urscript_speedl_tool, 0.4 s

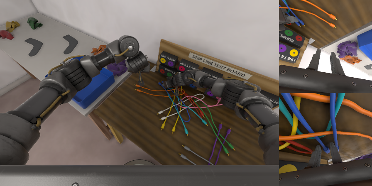R 198 708 591, -25 82 51, -90 0 -45, 25. L 1 506 526, 4 81 59, -100 0 7, 28. Base. Head 0 54. Camera 724, 0 81 58, 100 0 0

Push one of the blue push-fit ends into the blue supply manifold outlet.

speedl(in_tool([-0.025, 0.001, -0.031, 0.03, 0.03, 0.03]), a=5) # right
rq_move(196) # right
speedl(in_tool([0.000, 0.000, 0.000, 0.00, 0.00, 0.00]), a=5) # left
rq_move(191) # left
set_base([0.000, 0.000, 0.000])
set_head([0.00, 0.00])
